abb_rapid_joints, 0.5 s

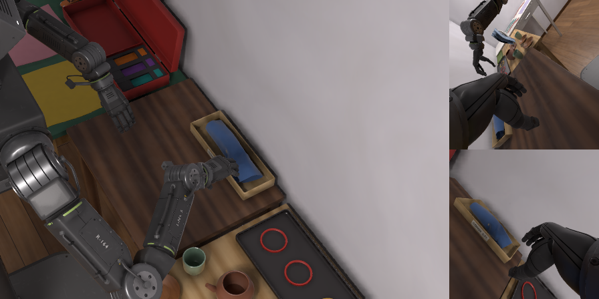R joints 18 52 -37 118 20 -52 40, 515 -204 952, 27 6 -96, 93 24 27, 56, tips 13 5 105, 18 74 106, 4 74 106, -11 74 102, -23 74 92. L joints 50 61 -80 125 71 -42 -33, 374 116 927, 18 -2 -98, -1 100 -2, 53, tips 13 -6 104, 18 -72 105, 4 -72 105, -10 -72 102, -24 -74 92. Torso joints 811. Base. Camera -61 -1050 2373, 35 51 -79, 85 -52 5
T_ROB_R: MoveAbsJ [18.3,51.7,-37.3,118.3,20.4,-51.6,40.4], vmax, fine, tool0;
T_ROB_R: g_MoveTo 56.2;
T_ROB_R: Set_thumb [12.8,5.0,104.7];
T_ROB_R: Set_index [17.6,73.8,105.6];
T_ROB_R: Set_middle [3.6,73.7,105.8];
T_ROB_R: Set_ring [-10.7,73.8,102.3];
T_ROB_R: Set_little [-23.0,74.2,92.0];
T_ROB_L: MoveAbsJ [50.5,60.8,-80.0,124.8,70.9,-42.3,-33.3], vmax, fine, tool0;
T_ROB_L: g_MoveTo 53.2;
T_ROB_L: Set_thumb [12.8,-6.2,104.5];
T_ROB_L: Set_index [17.6,-72.0,105.2];
T_ROB_L: Set_middle [3.7,-72.0,104.9];
T_ROB_L: Set_ring [-10.4,-72.5,101.8];
T_ROB_L: Set_little [-23.5,-73.8,92.1];
Set_torso [810.6];
Set_base [0.0,0.0,0.0];

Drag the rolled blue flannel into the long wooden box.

Stop;
